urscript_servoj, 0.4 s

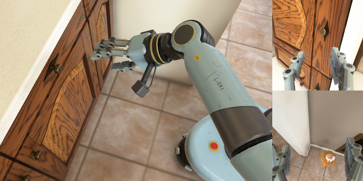R joints 25 30 76 72 -79 107, 578 -320 974, 41 64 -65, 89 -45 11, 104. L joints -25 33 111 -20 -60 -13, 358 509 864, 55 56 -62, 40 47 79, 56. Torso joints 543. Camera 42 626 1373, 36 -25 -90, -47 -88 5
servoj([0.4329, 0.5219, 1.3199, 1.2572, -1.3800, 1.8661]) # right
rq_move(0) # right
servoj([-0.4407, 0.5730, 1.9456, -0.3575, -1.0442, -0.2192]) # left
rq_move(118) # left
set_torso([0.543])

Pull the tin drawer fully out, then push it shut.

servoj([-0.3111, 0.5337, 1.7393, -0.3540, -1.0060, 0.4836]) # left
